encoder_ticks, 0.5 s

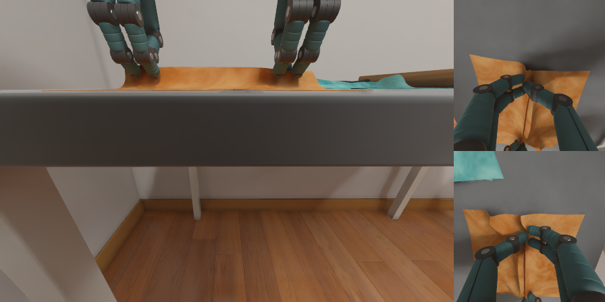R joints 141 62 -79 126 -68 87 94, 388 -75 28, 1 0 -100, -100 -1 -1, 0, tips 0 -11 142, 12 5 144, -12 4 144. L joints 141 69 -80 127 -69 87 89, 405 105 28, 2 0 -100, 100 1 2, 0, tips 0 -2 142, 12 -15 145, -12 -13 145. Torso joints 243. Base. Head 0 23. Camera 176 0 3, 92 0 -39, 0 -100 0
3657,2757,1151,3485,1271,3041,3116,0,0,-11,142,12,5,144,-12,4,144,3650,2828,1137,3491,1261,3041,3066,0,0,-2,142,12,-15,145,-12,-13,145,243,0,0,2048,2049,2309

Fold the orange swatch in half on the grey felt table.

3703,2763,1184,3445,1297,3090,3094,0,0,2,136,12,-7,139,-12,-7,139,3695,2833,1171,3453,1286,3090,3047,0,0,-15,134,12,-5,141,-12,-2,140,243,0,0,2048,2049,2309
